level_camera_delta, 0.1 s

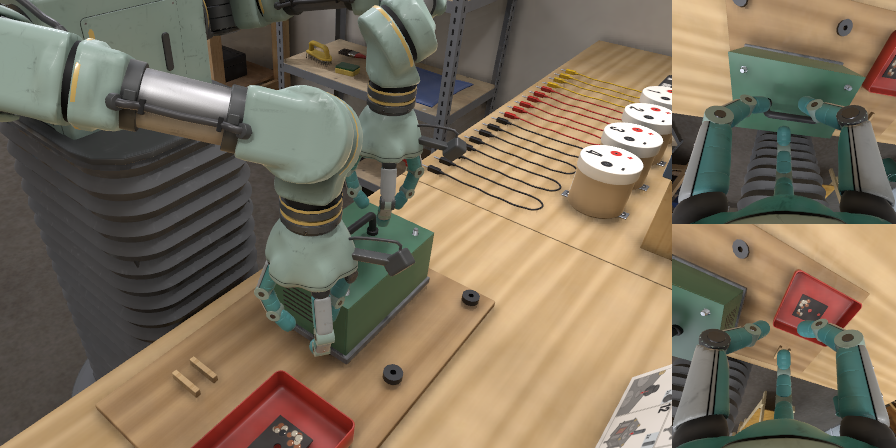R -17 456 420, 0 100 0, -70 0 -71, 37, tips 0 -27 146, 23 13 146, -23 13 147. L 73 431 624, 0 100 0, 1 0 -100, 38, tips 0 27 147, 23 -14 147, -24 -14 146. Base. Camera 632, 1 60 80, 100 -2 0

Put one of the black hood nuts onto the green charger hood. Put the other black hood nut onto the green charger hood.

R532502516500483500501t500500500i500500499m500500500 L563501502500479500499t500499500i500499500m500500500 B500500500
